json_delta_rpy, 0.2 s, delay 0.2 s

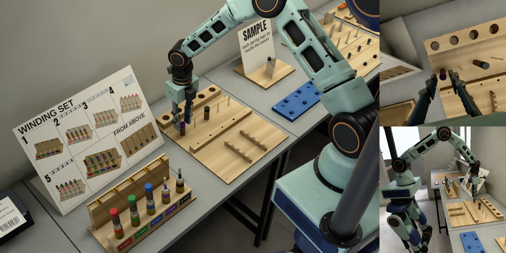R 571 132 71, 1 -1 -100, 17 -98 1, 36. Base. Camera -303 677 1049, 60 -39 -70, -54 -84 1

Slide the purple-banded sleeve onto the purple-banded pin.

{"arm": {"grip": 0.00}}
